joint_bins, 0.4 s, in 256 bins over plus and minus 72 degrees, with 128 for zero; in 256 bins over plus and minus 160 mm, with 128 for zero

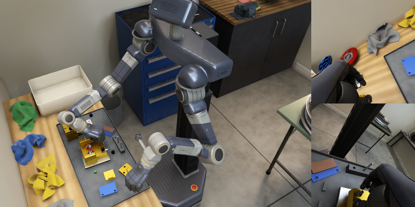R joints -3 50 -30 42 54 -115 -127, 454 -48 68, -6 3 -100, -91 41 7, 12, tips 15 28 125, 15 65 126, 7 44 74, -10 41 66, -21 39 59. L joints 88 39 -72 118 34 -87 15, 425 353 195, 0 0 -100, -98 -17 0, 12, tips 15 -28 124, 15 -66 126, 6 -43 74, -10 -40 66, -22 -39 60. Torso joints 646. Base. Camera 638 915 1272, -34 -62 -71, -88 48 0

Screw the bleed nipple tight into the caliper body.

127 133 116 121 133 128 117 29 128 128 128 128 128 128 128 128 128 128 128 128 128 128 128 128 128 128 128 128 128 128 30 128 128 128 128 128 128 128 128 128 128 128 128 128 128 128 128 128 128 128
